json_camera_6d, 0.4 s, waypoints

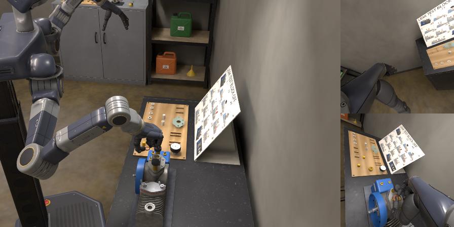R -77 125 1082, -4 83 55, 79 -31 53, 6, tips 18 31 107, 18 61 108, 7 44 64, -10 42 58, -22 41 52. L -281 -437 1617, -4 84 55, -95 14 -29, 96, tips 15 12 123, 21 -106 124, 4 -106 125, -13 -107 122, -28 -104 102. Base. Camera 887, 4 -84 -55
{"right": {"position": [-0.077, 0.125, 1.082], "rotation": [-0.614, -0.456, 0.645, 0.788, -0.309, 0.532], "gripper": 0.006, "thumb": [0.018, 0.031, 0.107], "index": [0.018, 0.061, 0.108], "middle": [0.007, 0.044, 0.064], "ring": [-0.010, 0.042, 0.058], "little": [-0.022, 0.041, 0.052]}, "left": {"position": [-0.281, -0.437, 1.617], "rotation": [0.321, 0.529, -0.786, -0.946, 0.140, -0.292], "gripper": 0.096, "thumb": [0.015, 0.012, 0.123], "index": [0.021, -0.106, 0.124], "middle": [0.004, -0.106, 0.125], "ring": [-0.013, -0.107, 0.122], "little": [-0.028, -0.104, 0.102]}, "base": [0.000, 0.000, 0.000]}

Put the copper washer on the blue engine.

{"right": {"position": [-0.062, 0.220, 0.970], "rotation": [-0.779, -0.369, 0.507, 0.626, -0.403, 0.667], "gripper": 0.000, "thumb": [0.017, 0.034, 0.105], "index": [0.019, 0.056, 0.105], "middle": [0.007, 0.045, 0.064], "ring": [-0.010, 0.042, 0.058], "little": [-0.021, 0.041, 0.052]}, "left": {"position": [-0.280, -0.436, 1.617], "rotation": [0.321, 0.530, -0.785, -0.946, 0.140, -0.293], "gripper": 0.096, "thumb": [0.015, 0.012, 0.123], "index": [0.021, -0.106, 0.124], "middle": [0.004, -0.106, 0.125], "ring": [-0.013, -0.107, 0.122], "little": [-0.028, -0.104, 0.102]}, "base": [0.000, 0.000, 0.000]}
